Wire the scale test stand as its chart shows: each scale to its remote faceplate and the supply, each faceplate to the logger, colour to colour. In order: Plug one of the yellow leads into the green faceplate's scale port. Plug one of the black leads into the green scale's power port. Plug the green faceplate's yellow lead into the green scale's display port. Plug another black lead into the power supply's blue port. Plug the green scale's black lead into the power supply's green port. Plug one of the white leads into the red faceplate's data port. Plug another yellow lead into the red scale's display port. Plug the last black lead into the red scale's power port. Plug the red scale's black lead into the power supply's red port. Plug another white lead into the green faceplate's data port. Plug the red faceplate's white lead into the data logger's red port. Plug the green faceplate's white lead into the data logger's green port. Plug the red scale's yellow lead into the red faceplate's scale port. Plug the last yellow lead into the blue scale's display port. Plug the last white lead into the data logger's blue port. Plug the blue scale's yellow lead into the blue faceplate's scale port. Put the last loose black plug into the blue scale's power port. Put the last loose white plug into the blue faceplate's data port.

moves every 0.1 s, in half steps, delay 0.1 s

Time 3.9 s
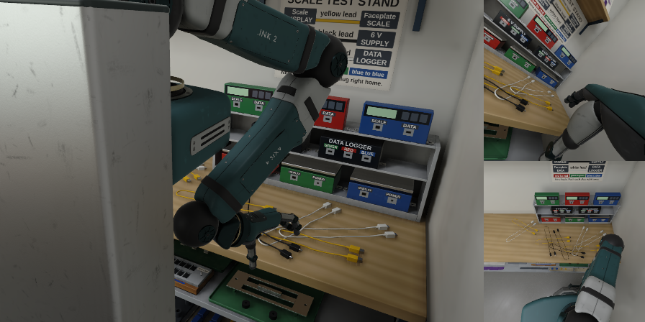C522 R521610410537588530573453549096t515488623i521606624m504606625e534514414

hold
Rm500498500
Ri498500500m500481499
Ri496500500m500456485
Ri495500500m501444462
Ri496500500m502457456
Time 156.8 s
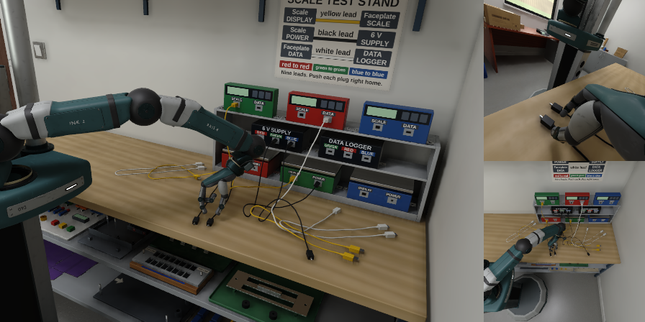C522 R483637489494590457401499512013t515528624i516566625m506544574e439561479

R498520485483516503500
R496520489491510501500
R498514492
R500508496t500504500i500497500
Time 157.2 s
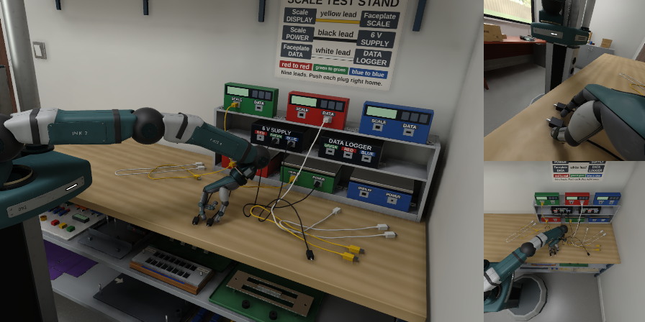C522 R483641485487585448403500524014t515526624i515567625m506543575e440568478

hold
Ri500496500
Rt499504500i500496500
Rt499504500
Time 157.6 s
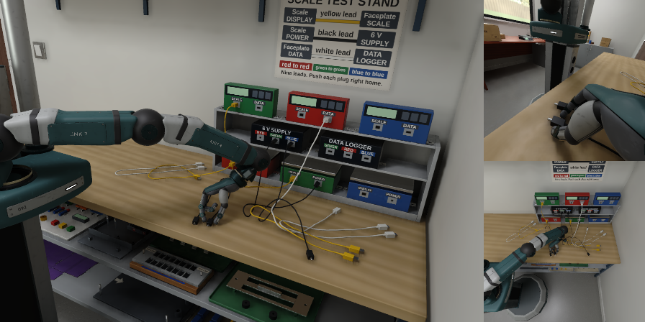C522 R483641485487585448403500524010t516529624i515564625m506543575e440568477

Rt499504500i501496500
Rt499505500i501496500
Rt499505500i501496501
Rt499504499i499500500
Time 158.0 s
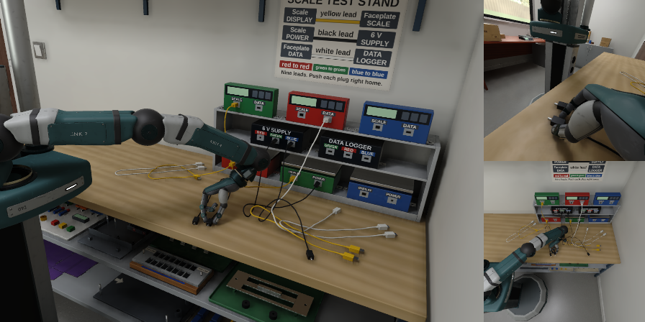C522 R483641485487585448403500524006t517531625i516561625m506543575e440568477

Rt499505498i500497498m500500499
Rt499508497i501493497m500500497
Rt500511497i502490497
Rm500500497
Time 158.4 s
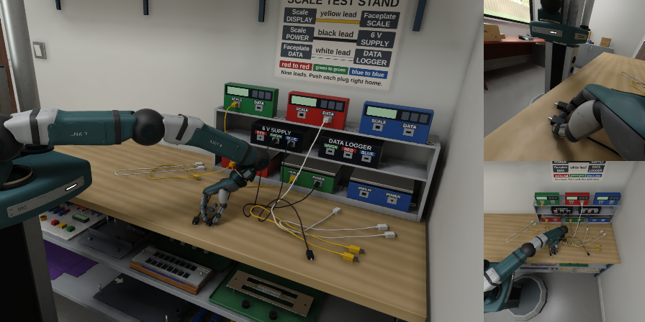C522 R483641485487585448403500524004t517533624i516560625m506544573e440568477

Rm500500497
Rt499510497i501491497m500500497
Rm500500497
Rm500500497
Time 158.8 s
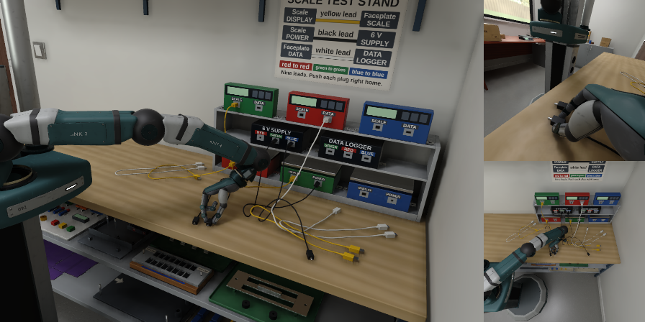C522 R483641485487585448403500524004t517533624i516559625m506544569e440568477

hold
R500492500500500500500t499508498i501494498m500500497
R500480500498502497500t499506498i501495498m500500497
R500470500494508490500t500504499i501496499
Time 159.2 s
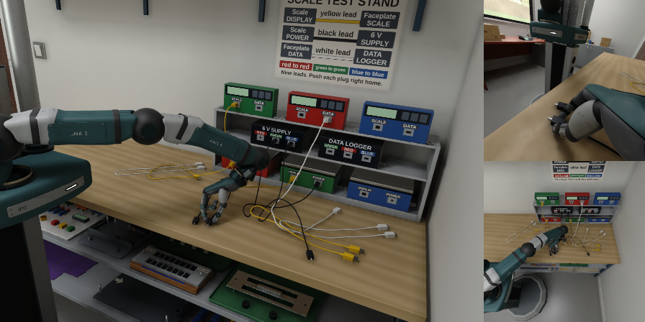C522 R483639485488584448403501525004t516533624i516560625m506544566e440566478

R499468498489516481500t500503499i500497499m500501500
R499476498483528471500m500500502
R500486500480538465500
R501492502481542463500
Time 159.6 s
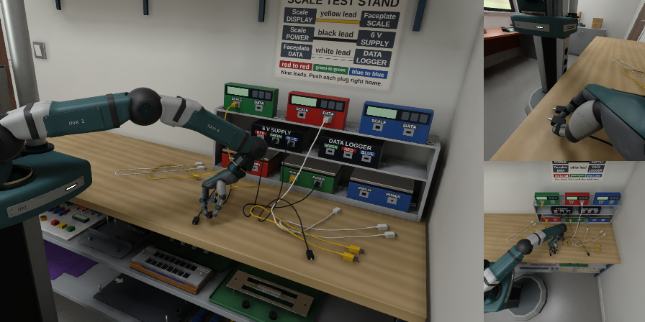C522 R483634485493579440412524542005t516533624i516561625m507544566e438551477

R503496501482546462500
R503496498485548462500
R504494495486550464500
R504492495489550465500
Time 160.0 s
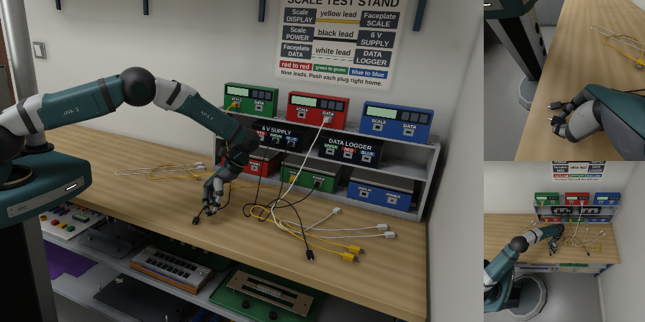C522 R483633485491573432443552563004t515533624i516561625m507544567e434539475

R506492494492552466500
R506494494494554466500
R506496494495554468500
R504498495498554469500
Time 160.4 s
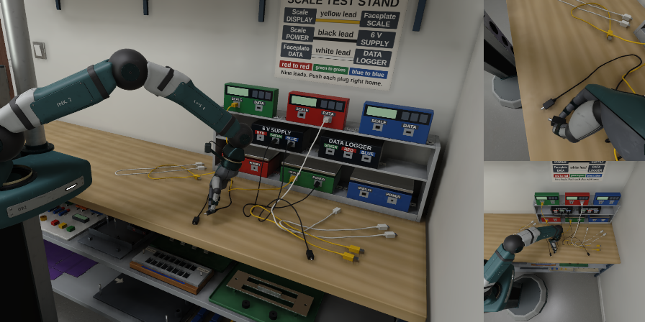C522 R484632484482572433486565575004t515533624i516561625m507544567e431528472

R504498495501554469500
R504498495504556470500
R506500494505556472500
R505502493507556473500
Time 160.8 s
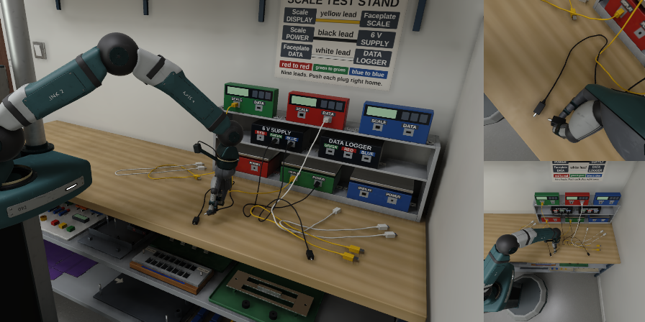C522 R485632484472579445532562572004t515533624i516561625m507544567e426520468

R503502494510556473500
R501502495513556474500t502503499m500500501
R500502493515556475500
R500502493516556477500
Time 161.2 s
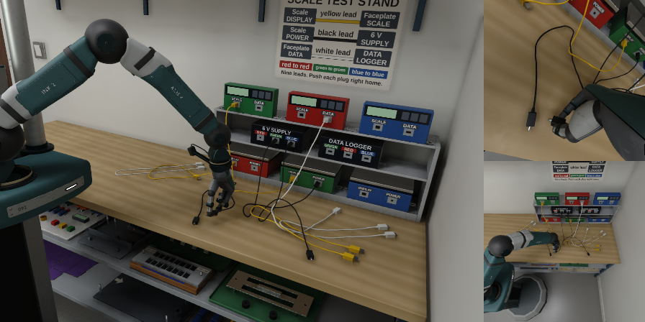C522 R485633483469589466570546554004t516533624i516561625m507544567e421513464

R500502493519556477500
R499502491522554478500
R498502489524552477500
R497502490526552478500
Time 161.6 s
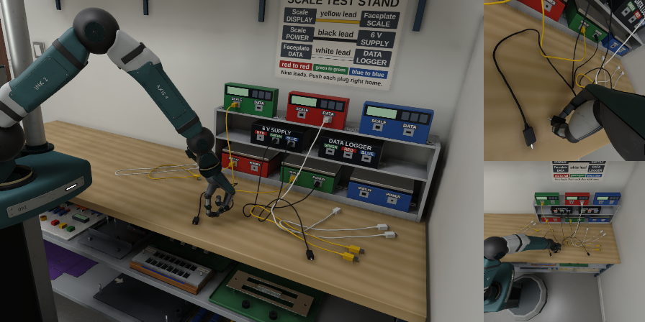C522 R485634483476597493593525525005t517533624i516560625m507544567e417508461

R498502492529552478500
R497504490532550479500t499504499
R497506490534548478500
R497514490536546479500
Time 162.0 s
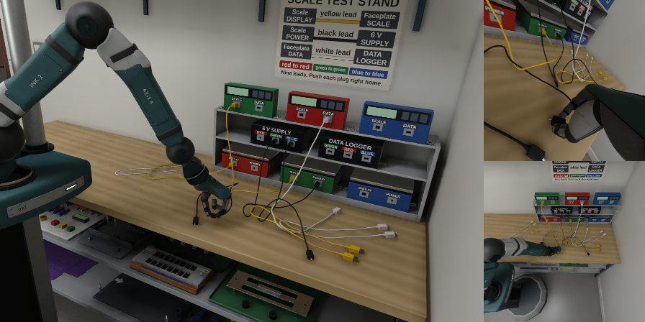C522 R486635482495597522599507492004t516533624i516561625m507544567e416506459

R495522491539546480500
R496528493544544479500
R497532495545542478500
R499528498549538474500
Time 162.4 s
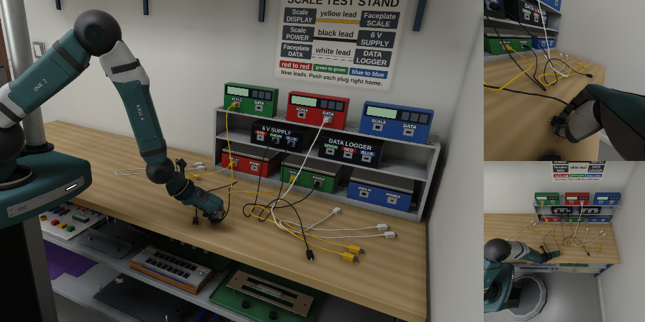C522 R486640482521584549592500460004t515533624i516561625m507544567e423513460

R499518503552534470500
R499512505554528469500
R499512505549522469500
R500510504538514473500
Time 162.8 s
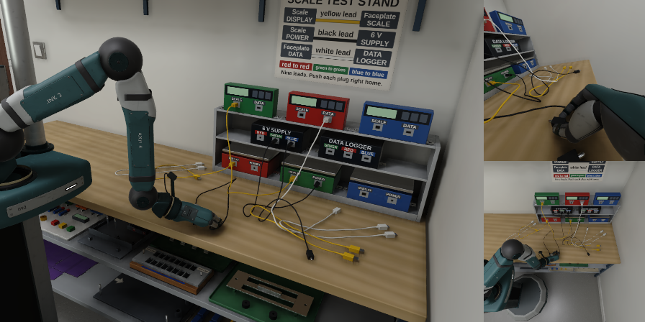C522 R486642484549553569581500441004t516533624i516561625m507544567e433528462

R500506504524508481500
R501504502513502490500
hold
hold
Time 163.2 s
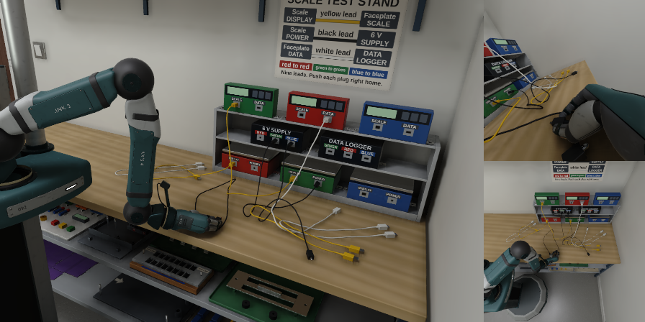C522 R487642484556541572579500439004t516533624i516561625m507544567e437535464

R500500500500500500500
R501498502t500504499
R501488502t500506499i501494499
R502474503501500502500m500500499
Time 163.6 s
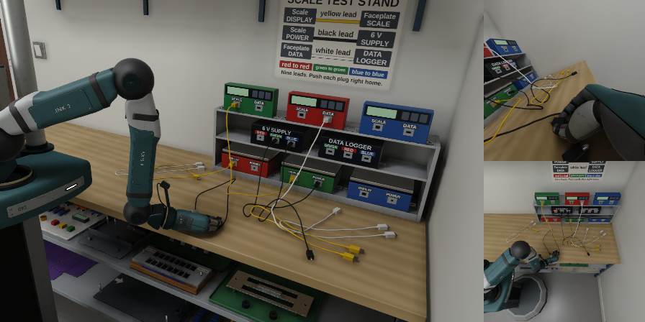C522 R487641484556541572579501439004t515533624i516561625m507544568e436534464

R505452513505500504500i501494498m500501498
R511434526509498511500t500507498i501493498
R516422544514498517500
R521420560518498522500i501493498m500500499
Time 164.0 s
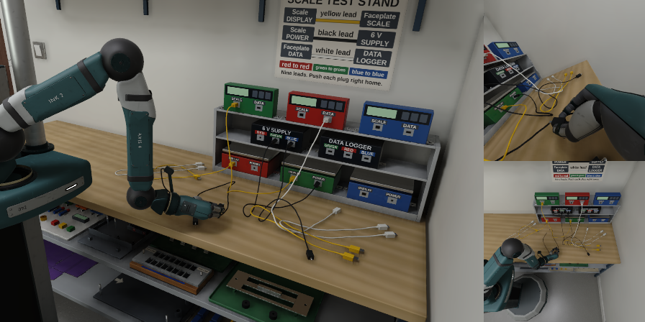C522 R489628490552540575579511439004t515534624i516560625m507545566e427519464

R529430573517498525500t501509498i501491498m500500498
R537444585517496525500t501510497i501490497
R543462593514496524500t501511496i502488496m500500498
R547478600512496521500t501513496i502487495
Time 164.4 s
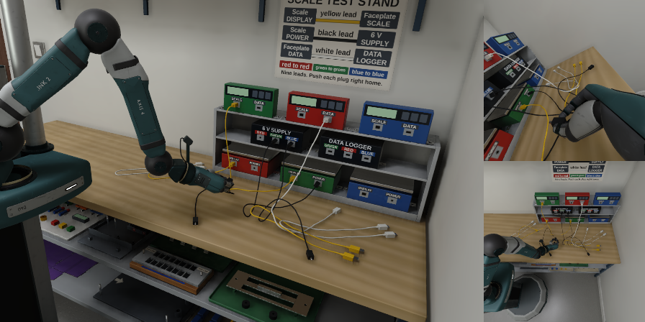C522 R496616508544538581576533444004t515534624i516560626m507545564e416509468

R545494601510494517500t501514496i502486495
R544510599505494513500t501515495
R543526598502490508500
R537538592501490502500
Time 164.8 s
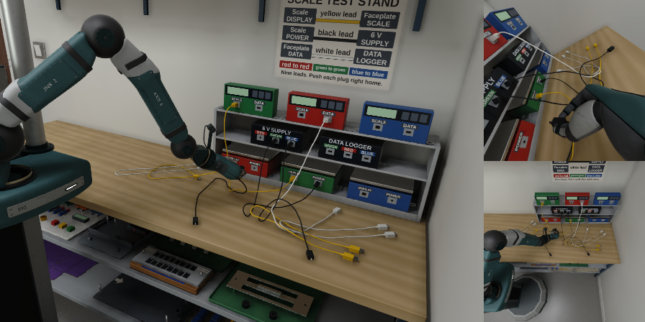C522 R506617530535538585575543450003t515534624i516560625m507545563e419515477

R533540580500490500500
R525536567500492500500
R519530553500494500500
R516526544499494498500
